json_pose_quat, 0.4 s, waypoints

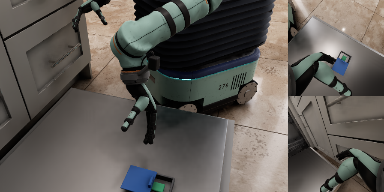R 421 -36 389, 20 80 -57, 94 -32 -13, 81, tips 13 -10 103, 18 89 104, 3 90 105. L 464 424 307, 59 58 -56, 63 10 77, 81, tips 13 10 103, 18 -89 104, 3 -89 105. Camera 637 806 723, -36 -72 -60, -90 45 0
{"right": {"position": [0.421, -0.036, 0.389], "rotation": [0.313, -0.738, -0.491, -0.342], "gripper": 0.081, "thumb": [0.013, -0.010, 0.103], "index": [0.018, 0.089, 0.104], "middle": [0.003, 0.090, 0.105]}, "left": {"position": [0.464, 0.424, 0.307], "rotation": [0.096, 0.491, 0.735, 0.458], "gripper": 0.081, "thumb": [0.013, 0.010, 0.103], "index": [0.018, -0.089, 0.104], "middle": [0.003, -0.089, 0.105]}}

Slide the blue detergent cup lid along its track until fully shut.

{"right": {"rotation": [0.313, -0.737, -0.491, -0.342]}, "left": {"position": [0.476, 0.438, 0.275], "rotation": [0.120, 0.389, 0.793, 0.453]}}
